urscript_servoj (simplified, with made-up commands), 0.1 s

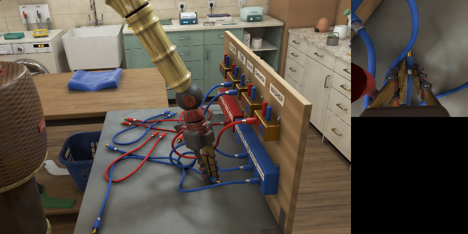R joints 10 62 21 67 -5 16 39, 747 -138 31, 21 -6 -98, -70 -71 -10, 16. Torso joints 478. Base. Camera 593 -995 664, 5 90 -44, 100 -8 -4
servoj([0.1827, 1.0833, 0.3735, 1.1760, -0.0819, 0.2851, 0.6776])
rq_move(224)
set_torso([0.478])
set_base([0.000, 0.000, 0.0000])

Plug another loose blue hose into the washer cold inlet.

servoj([0.1821, 1.0213, 0.3758, 1.2179, -0.0804, 0.3053, 0.6771])
rq_move(255)
set_base([0.000, 0.000, -0.0005])
